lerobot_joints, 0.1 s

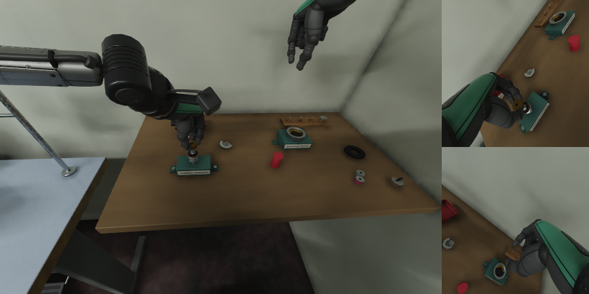R joints 106 53 -58 98 -108 97 -142, 566 -247 1118, 0 0 -100, 100 0 0, 15, tips 15 25 124, 15 68 125, 6 44 74, -10 40 66, -22 39 60. L joints 128 37 -107 117 78 -57 57, 490 3 958, 0 1 -100, -87 49 0, 15, tips 15 -31 124, 24 -61 125, 6 -61 125, -10 -41 58, -21 -40 53. Torso joints 181. Base. Camera 178 -13 1231, 72 -13 -68, -15 -99 3
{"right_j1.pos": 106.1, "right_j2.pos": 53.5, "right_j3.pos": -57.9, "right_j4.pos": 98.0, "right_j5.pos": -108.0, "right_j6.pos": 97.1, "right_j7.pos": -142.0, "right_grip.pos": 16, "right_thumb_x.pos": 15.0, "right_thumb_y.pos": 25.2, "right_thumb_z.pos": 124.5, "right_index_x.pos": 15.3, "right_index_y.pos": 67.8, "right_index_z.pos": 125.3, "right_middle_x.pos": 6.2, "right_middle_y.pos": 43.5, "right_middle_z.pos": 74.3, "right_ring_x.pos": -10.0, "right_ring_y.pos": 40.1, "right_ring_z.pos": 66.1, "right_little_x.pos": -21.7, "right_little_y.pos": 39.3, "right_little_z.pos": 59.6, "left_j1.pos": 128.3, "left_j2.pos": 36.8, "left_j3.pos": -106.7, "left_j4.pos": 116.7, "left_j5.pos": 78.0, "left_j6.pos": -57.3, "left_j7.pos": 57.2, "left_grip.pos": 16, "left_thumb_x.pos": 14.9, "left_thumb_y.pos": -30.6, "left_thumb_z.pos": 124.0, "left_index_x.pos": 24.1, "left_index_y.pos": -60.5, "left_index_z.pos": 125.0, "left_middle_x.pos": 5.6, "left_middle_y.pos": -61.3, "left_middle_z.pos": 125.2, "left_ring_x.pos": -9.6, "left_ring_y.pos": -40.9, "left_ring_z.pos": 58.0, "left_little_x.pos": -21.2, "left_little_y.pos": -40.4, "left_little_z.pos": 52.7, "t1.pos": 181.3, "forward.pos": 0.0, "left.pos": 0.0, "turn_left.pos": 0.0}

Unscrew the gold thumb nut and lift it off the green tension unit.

{"right_j1.pos": 106.1, "right_j2.pos": 53.5, "right_j3.pos": -57.9, "right_j4.pos": 97.9, "right_j5.pos": -108.0, "right_j6.pos": 97.0, "right_j7.pos": -142.1, "right_grip.pos": 16, "right_thumb_x.pos": 15.2, "right_thumb_y.pos": 24.8, "right_thumb_z.pos": 124.4, "right_index_x.pos": 15.1, "right_index_y.pos": 67.9, "right_index_z.pos": 125.3, "right_middle_x.pos": 6.2, "right_middle_y.pos": 43.6, "right_middle_z.pos": 75.0, "right_ring_x.pos": -9.3, "right_ring_y.pos": 40.2, "right_ring_z.pos": 66.2, "right_little_x.pos": -20.7, "right_little_y.pos": 39.4, "right_little_z.pos": 59.2, "left_j1.pos": 131.8, "left_j2.pos": 27.2, "left_j3.pos": -108.3, "left_j4.pos": 115.2, "left_j5.pos": 74.5, "left_j6.pos": -73.2, "left_j7.pos": 89.6, "left_grip.pos": 1, "left_thumb_x.pos": 17.1, "left_thumb_y.pos": -50.5, "left_thumb_z.pos": 117.2, "left_index_x.pos": 22.1, "left_index_y.pos": -50.1, "left_index_z.pos": 121.3, "left_middle_x.pos": 5.5, "left_middle_y.pos": -51.4, "left_middle_z.pos": 121.1, "left_ring_x.pos": -9.7, "left_ring_y.pos": -41.3, "left_ring_z.pos": 57.4, "left_little_x.pos": -21.2, "left_little_y.pos": -41.4, "left_little_z.pos": 51.2, "t1.pos": 181.2, "forward.pos": -0.1, "left.pos": 0.1, "turn_left.pos": 0.0}
